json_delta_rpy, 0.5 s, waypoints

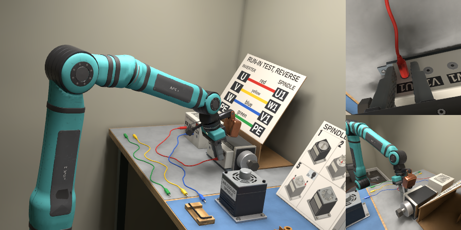R 709 109 862, 33 -4 -94, 9 100 -1, 22. Camera -230 -1234 1538, 45 83 -31, 89 -45 8

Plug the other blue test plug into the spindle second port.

{"arm": {"position": {"x": -43.1, "y": -25.5, "z": 72.6}, "rotation": {"roll": 0.0, "pitch": -0.3, "yaw": -24.3}}}
